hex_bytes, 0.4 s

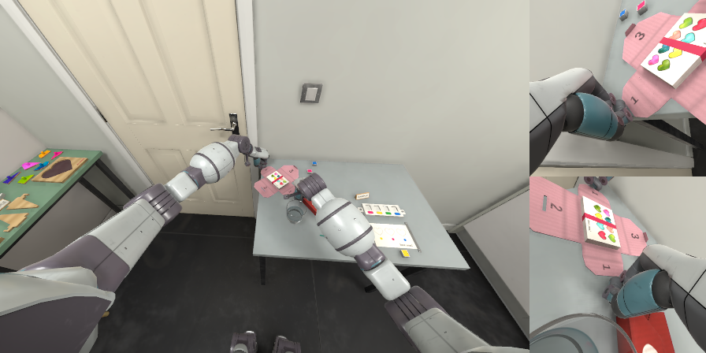R 187 742 510, 18 98 -4, -5 5 100, 0, tips 47 79 126, 30 53 79, 7 50 80. L -33 742 745, -10 98 19, -88 -1 -47, 0, tips 46 -80 126, 29 -54 79, 8 -50 80. Base. Camera 1539, 0 75 66, 100 0 0

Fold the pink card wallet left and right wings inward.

80F84F7E4809800813FFF80180D8008067F480C8008008008277F37DB800800800FFF8008008007F97F47FC800800800800800800
